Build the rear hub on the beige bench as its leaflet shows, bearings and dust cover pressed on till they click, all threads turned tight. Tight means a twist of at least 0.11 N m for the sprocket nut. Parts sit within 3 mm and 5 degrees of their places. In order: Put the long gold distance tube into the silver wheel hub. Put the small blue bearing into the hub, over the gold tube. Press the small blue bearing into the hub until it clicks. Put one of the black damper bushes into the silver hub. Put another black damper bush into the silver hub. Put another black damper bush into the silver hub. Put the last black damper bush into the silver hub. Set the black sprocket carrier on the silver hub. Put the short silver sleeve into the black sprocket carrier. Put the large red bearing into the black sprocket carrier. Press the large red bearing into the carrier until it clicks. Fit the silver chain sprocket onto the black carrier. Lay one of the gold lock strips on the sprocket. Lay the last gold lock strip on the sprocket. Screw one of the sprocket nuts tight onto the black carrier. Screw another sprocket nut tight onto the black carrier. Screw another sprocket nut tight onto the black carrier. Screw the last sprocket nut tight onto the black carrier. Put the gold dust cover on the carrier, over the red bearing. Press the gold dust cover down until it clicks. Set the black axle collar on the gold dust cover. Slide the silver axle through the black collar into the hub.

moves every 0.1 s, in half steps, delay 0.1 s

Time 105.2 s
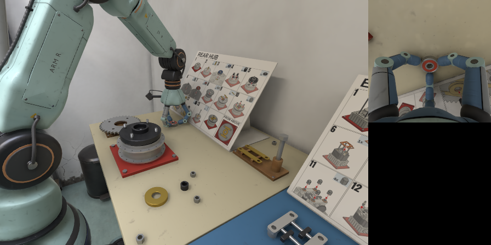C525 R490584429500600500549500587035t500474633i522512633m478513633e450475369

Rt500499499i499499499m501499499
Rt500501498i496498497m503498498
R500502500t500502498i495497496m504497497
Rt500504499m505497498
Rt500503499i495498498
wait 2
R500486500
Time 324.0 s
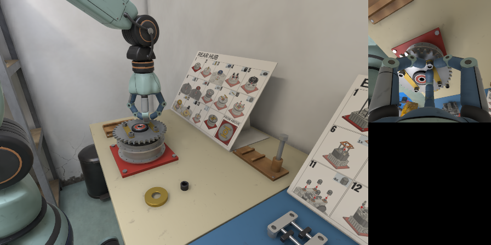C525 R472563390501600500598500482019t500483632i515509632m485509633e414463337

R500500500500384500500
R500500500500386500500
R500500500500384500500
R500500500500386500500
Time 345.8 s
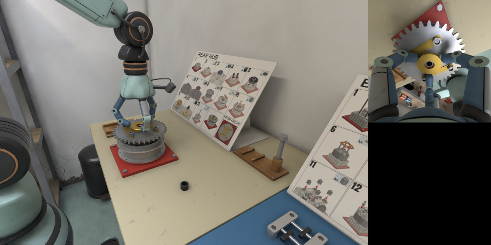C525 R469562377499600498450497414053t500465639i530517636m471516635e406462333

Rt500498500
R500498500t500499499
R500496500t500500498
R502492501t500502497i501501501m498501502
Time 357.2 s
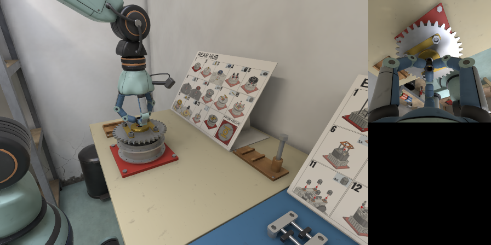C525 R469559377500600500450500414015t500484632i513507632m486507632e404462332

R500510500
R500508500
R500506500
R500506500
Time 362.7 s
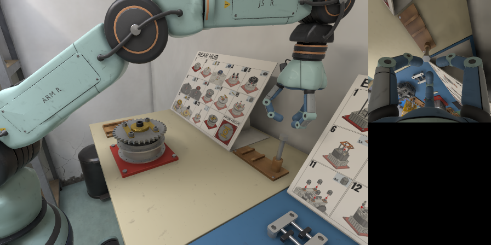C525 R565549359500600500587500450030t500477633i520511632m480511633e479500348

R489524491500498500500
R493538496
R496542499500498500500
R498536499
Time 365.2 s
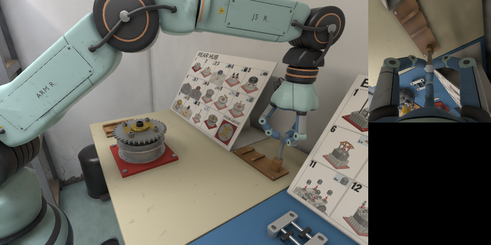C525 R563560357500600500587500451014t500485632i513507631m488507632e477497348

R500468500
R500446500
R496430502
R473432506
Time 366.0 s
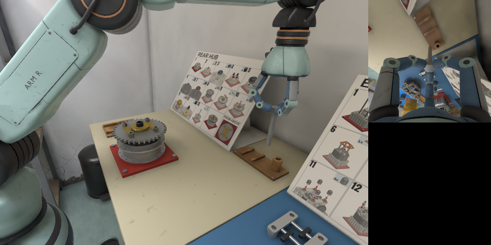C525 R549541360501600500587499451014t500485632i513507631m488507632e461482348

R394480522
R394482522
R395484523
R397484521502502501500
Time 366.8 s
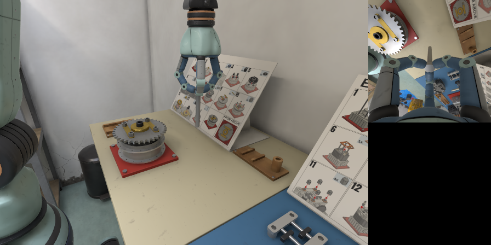C525 R503534370501600500587499450014t500485632i513507631m488507632e418463343

R397484521
R398486523
R405490521500502503500
R418496519
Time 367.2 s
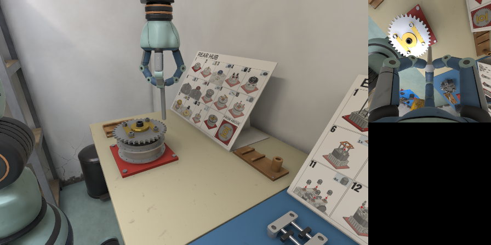C525 R481531375501600500587499450014t500485632i513507631m488507632e402462334

R437500514
R460506510
R478508507
R492506503
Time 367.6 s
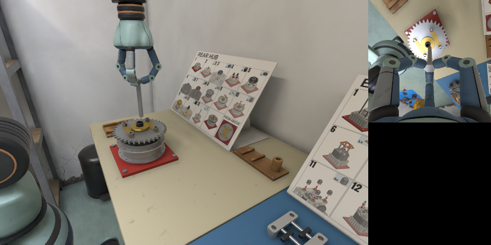C525 R469532377501600500586500450014t500485632i513507631m488507632e398462328

hold
hold
hold
Rm508494493
hold
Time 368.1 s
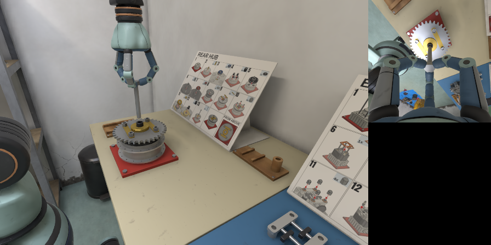C525 R468533377500600501586500450014t500485632i513507631m488507632e398462328

hold
R502500501497500500500
R502504504496500502500
R502508504
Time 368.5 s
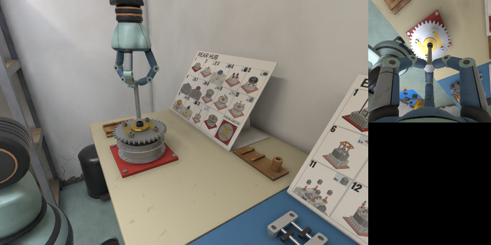C525 R469533378500600499586500450014t500485632i513507631m487506631e399462328

R502510501
R500510500
R500508500
R500506500
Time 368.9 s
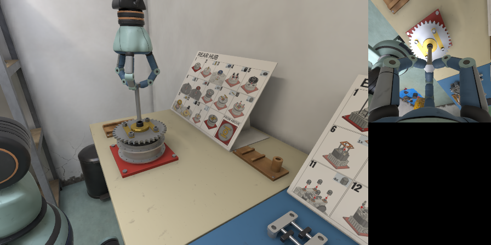C525 R469535378499600499586500450014t500485632i513507631m487506631e400462329

R500506500
R500508500
R500510500
R500510500
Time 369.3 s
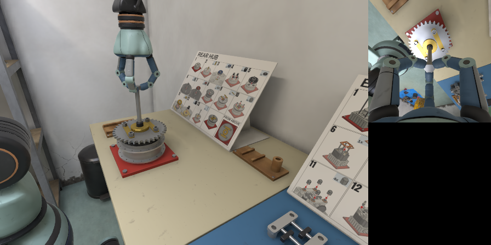C525 R469537378499600499586500450014t500485632i513507631m487506631e400462329

R500508500
R500510500
R500510500
R500510500
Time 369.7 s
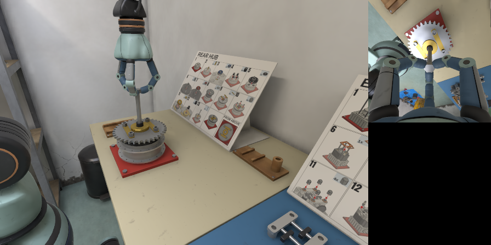C525 R469539378499600499586500450014t500485632i513507631m487506631e400462329

R500510500
R500510500
R500510500
R500510500
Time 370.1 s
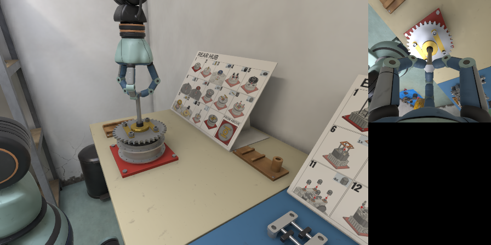C525 R469542378499600499586500450014t500485632i513507631m487506631e401462329

R500510500
R500512500
R500512500
R500510500
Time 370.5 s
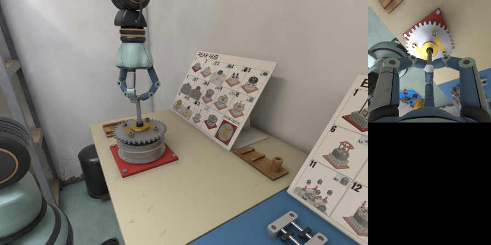C525 R469544378499600499586500450014t500485632i513507631m487506631e401462330

R500510500
R500510500
R500510500
R500510500
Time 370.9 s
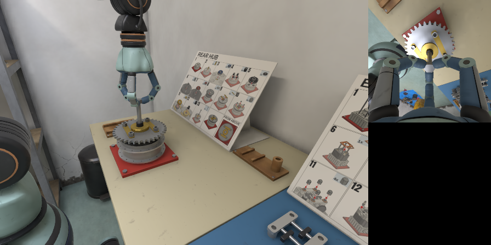C525 R469546378499600499586500450014t500485632i513507631m487506631e402462330

R500510500
R500510500
R500512500
R500514500
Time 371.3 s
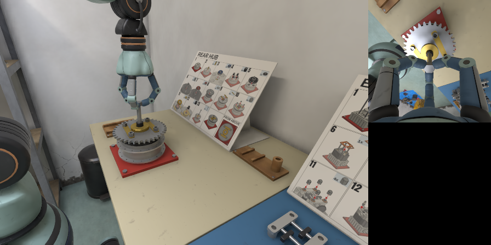C525 R469548378499600499586500450014t500485631i513507631m487506631e402462330

R500512500
R500512500
R500512500
R502512501
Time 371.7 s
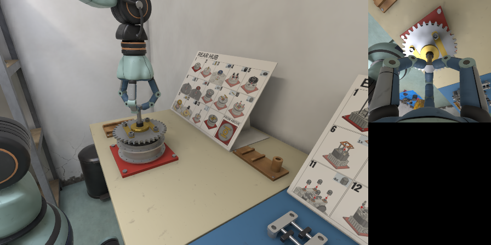C525 R469551378499600499586500450014t500485631i513507631m487506631e403462331

R502510501t500506497i492494494m509495495
R500512500
R499514502
R500512503
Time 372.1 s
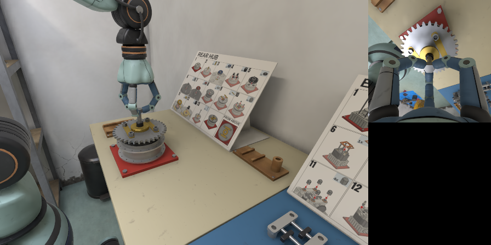C525 R469554378499600499586500450014t500485632i513507631m487506631e403462331

R502510501
R502512501
R502512501
R502512501
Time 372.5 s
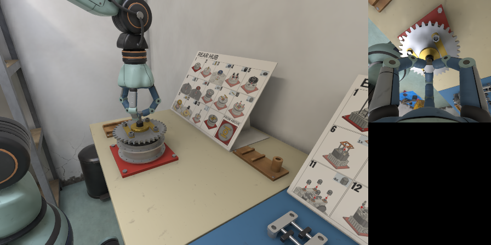C525 R469556378499600499586500450014t500485632i513507631m487506631e404462332

R500512503
R500512503
R500512503
R502510501
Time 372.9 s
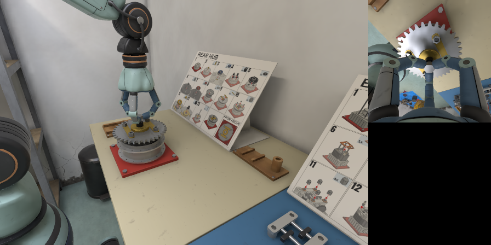C525 R469558378499600499586500450014t500485632i513507631m487506631e405462332

hold
R500502503
hold
hold
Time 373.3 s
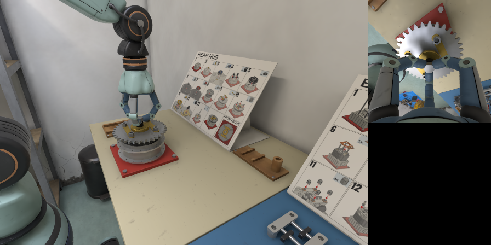C525 R469559378499600499586500450014t500485631i513507631m487506632e405462332

R500500500
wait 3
Rt500505497i493495496m508496495
Rt500502498i497498498m504498498
Rt500499500i501500500m499500500
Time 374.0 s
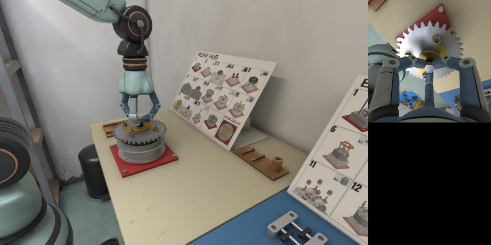C525 R469559378499600499586500450014t500484632i513507631m487507632e405462332

Rt500497500i502501500m498501500
Rt500496500i504502500m496502500
Rt500493501i506504500m493504500
Rm494505500
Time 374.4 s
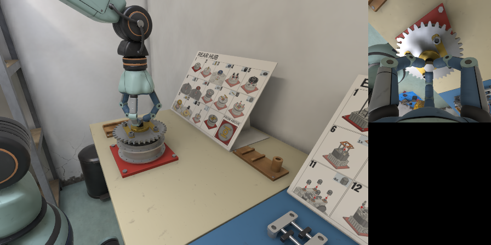C525 R469559378499600499586500450024t500479632i517509631m483509632e405462332

Ri504503501m496503500
Rt500499500
hold
Rm500500501
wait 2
R502488501t500492501i508505502m493505501
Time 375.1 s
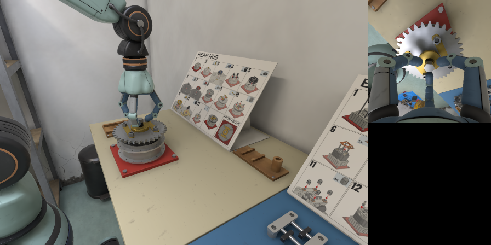C525 R469559378499600499586500450032t500476633i521512632m479512633e405462332

R499474502t500491501
R494450498
R487430491
R475424483
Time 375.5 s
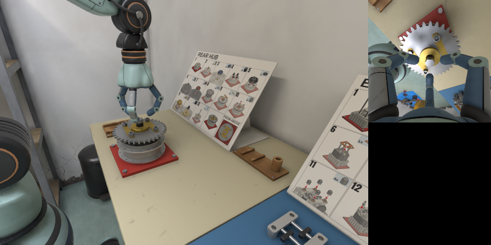C525 R468551377499600499586500450049t500467634i528516634m472516634e401462329

R462426477
R462440477
R467454480
R481470486
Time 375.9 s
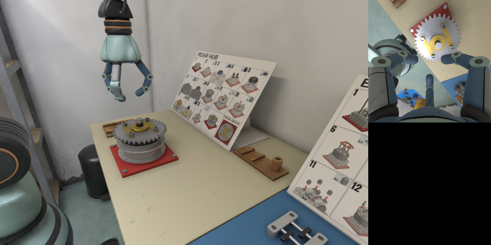C525 R461537373500600499586500450050t500467634i528517634m472517634e391464322

R488484492
R494492498
hold
hold
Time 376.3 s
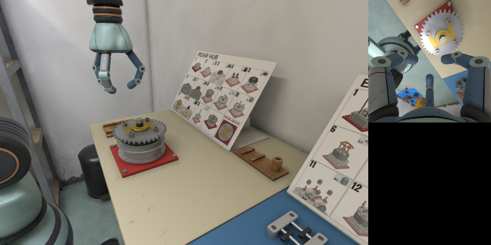C525 R458533371499600499586500450050t500467634i528517634m472517634e390464320

hold
hold
hold
hold
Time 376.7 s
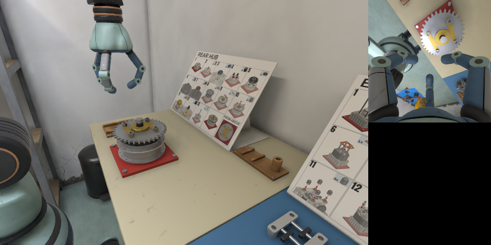C525 R458533371499600499586500450050t500467634i528517634m472517634e390464320

hold
hold
hold
hold
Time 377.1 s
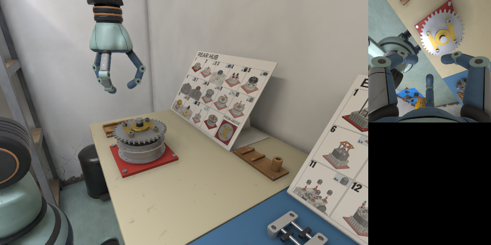C525 R458533371499600499586500450050t500467634i528517634m472517634e390464320

done
